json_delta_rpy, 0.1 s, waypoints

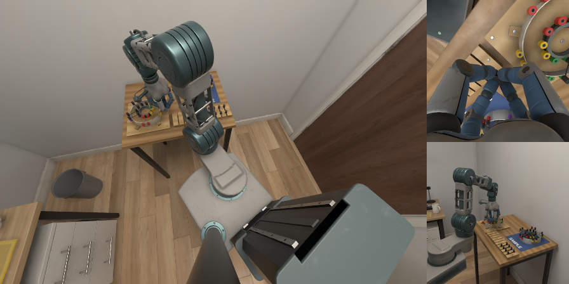R 522 33 104, -1 -3 -100, 92 -40 0, 17, tips 0 -18 156, 12 0 156, 0 19 157, -10 0 156. Base. Camera -9 125 651, 37 -27 -89, -59 -81 0

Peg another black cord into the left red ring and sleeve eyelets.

{"arm": {"position": {"x": 13.5, "y": 25.9, "z": 0.0}, "rotation": {"roll": 0.0, "pitch": 0.0, "yaw": 0.1}, "grip": 0.02, "thumb": {"thumb_x": 0.0, "thumb_y": 27.8, "thumb_z": -17.9}, "index": {"index_x": -38.9, "index_y": 0.0, "index_z": -33.0}, "middle": {"middle_x": 0.0, "middle_y": -40.8, "middle_z": -31.0}, "ring": {"ring_x": 38.7, "ring_y": 0.0, "ring_z": -33.8}}, "base": {"forward": 0.9, "left": 0.0, "turn_left": 0.0}}
